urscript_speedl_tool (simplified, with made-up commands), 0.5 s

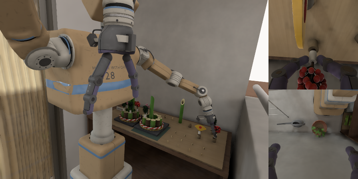R -35 95 310, 0 100 0, 59 0 81, 126, tips 0 -74 146, 0 74 147. L 575 493 890, 37 91 -18, 44 0 90, 13, tips 0 14 146, 0 -16 147. Base. Camera 560, 1 23 97, 100 -5 0

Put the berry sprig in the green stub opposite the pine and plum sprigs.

right: speedl(in_tool([0.000, 0.000, 0.000, 0.00, 0.00, 0.00]), a=5)
right: rq_move(0)
right: set_thumb([0.000, 0.000, 0.000])
right: set_index([0.000, 0.000, 0.000])
left: speedl(in_tool([-0.001, 0.001, -0.003, 0.00, 0.00, 0.00]), a=5)
left: rq_move(255)
left: set_thumb([0.000, -0.012, -0.006])
left: set_index([0.000, 0.019, -0.010])
set_base([0.000, 0.000, 0.000])
